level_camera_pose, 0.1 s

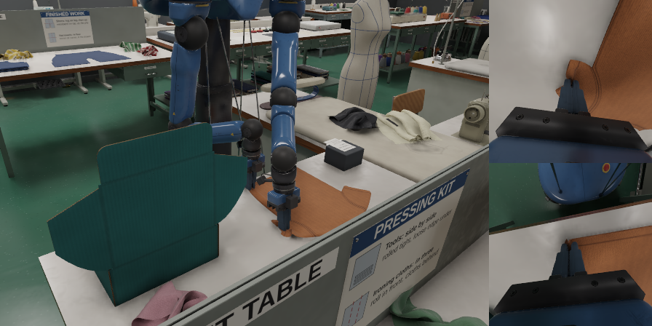R 41 709 1187, 0 100 0, 80 0 61, 6. L 144 708 947, 7 99 -11, 80 1 60, 3. Base. Camera 724, 1 46 89, 100 -3 0
R510677547500600500580500561006 L536677487507599489580501560003 B500500500

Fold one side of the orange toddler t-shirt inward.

R510678547500600500580500561007 L536677487507599490580501560001
